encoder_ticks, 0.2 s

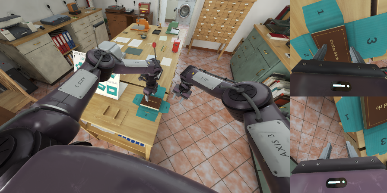R joints 88 -7 -136 36 -51 37 -17, 637 -38 53, 0 11 -99, 26 96 10, 44. L joints 89 16 -119 57 -63 15 26, 602 158 46, 0 0 -100, 95 -32 0, 70. Torso joints 824. Base. Head 20 52. Camera 130 27 668, 58 21 -79, 34 -94 0
3054,1972,499,2459,1472,2474,1853,44,3056,2226,689,2693,1328,2213,2345,70,824,0,0,2048,2277,2634

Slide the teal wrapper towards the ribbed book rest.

3055,1973,499,2460,1472,2474,1853,44,3063,2212,656,2657,1343,2252,2231,44,824,0,0,2048,2275,2634
